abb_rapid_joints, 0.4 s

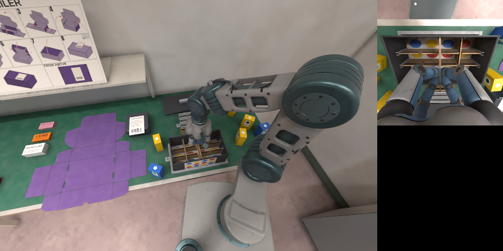R joints 16 -76 -4 138 1 45 -4, 353 171 125, 2 1 -100, 46 89 2, 4, tips 0 -11 157, 11 0 157, 0 12 156, -11 0 157. Torso joints 582. Base. Head 7 56. Camera 11 171 742, 56 6 -83, 11 -99 0
MoveAbsJ [16.1,-75.7,-4.0,137.6,1.2,45.2,-3.8], vmax, fine, tool0;
g_MoveTo 3.7;
Set_thumb [0.0,-11.2,156.6];
Set_index [11.2,0.0,157.2];
Set_middle [0.0,11.5,156.3];
Set_ring [-11.3,0.0,156.8];
Set_torso [582.3];
Set_base [0.0,0.0,0.0];
Set_head [6.5,55.9];

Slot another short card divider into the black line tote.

MoveAbsJ [21.1,-81.2,6.0,137.1,1.1,35.6,-3.0], vmax, fine, tool0;
g_MoveTo 0.0;
Set_thumb [0.0,4.8,147.1];
Set_index [-14.8,-1.0,140.2];
Set_middle [0.0,-11.5,141.0];
Set_ring [13.7,-1.0,140.8];
